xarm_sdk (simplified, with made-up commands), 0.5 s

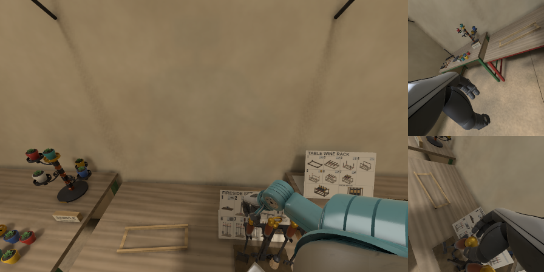R 247 -444 1082, -19 7 -98, 91 -36 -20, 35, tips 15 22 124, 21 71 125, 4 72 125. L 95 419 983, 0 0 -100, -100 0 0, 49, tips 15 -15 124, 21 -79 126, 4 -79 125. Base. Head -41 33. Camera 79 -58 1705, 64 -55 -54, -65 -76 0
right.set_servo_cartesian([246.8, -444.3, 1082.4, -168.6, 0.4, 68.3])
right.set_gripper_position(310)
right.move_thumb(15.3, 21.8, 124.3)
right.move_index(20.9, 71.4, 125.0)
right.move_middle(3.7, 72.1, 125.4)
left.set_servo_cartesian([94.8, 419.5, 983.0, -179.9, -0.2, -89.9])
left.set_gripper_position(438)
left.move_thumb(15.2, -14.7, 124.2)
left.move_index(21.0, -79.1, 125.6)
left.move_middle(4.2, -79.2, 125.4)
base.move(0.0, 0.0, 0.0)
head.move(-40.5, 32.6)

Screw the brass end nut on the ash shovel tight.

right.set_servo_cartesian([244.4, -444.1, 1082.0, -169.0, 0.0, 129.4])
right.move_thumb(15.4, 21.5, 124.3)
right.move_middle(3.8, 71.7, 125.4)
left.set_servo_cartesian([94.9, 419.6, 982.9, -179.9, -0.2, -89.8])
left.move_thumb(15.3, -14.2, 124.2)
left.move_index(21.0, -79.2, 125.5)
left.move_middle(4.2, -79.3, 125.3)
base.move(-0.2, 0.0, 0.0)
